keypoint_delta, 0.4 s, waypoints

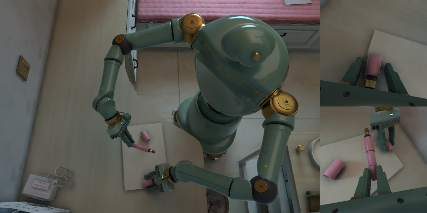R -111 1074 278, 49 64 -59, -29 -52 -80, 13. L -30 1153 119, -71 69 -15, -20 0 98, 47. Base. Camera 1938, 2 92 39, 100 -2 0

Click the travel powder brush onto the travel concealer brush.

R500500500496493489504507511 L501500500509500454489500547 B500500500
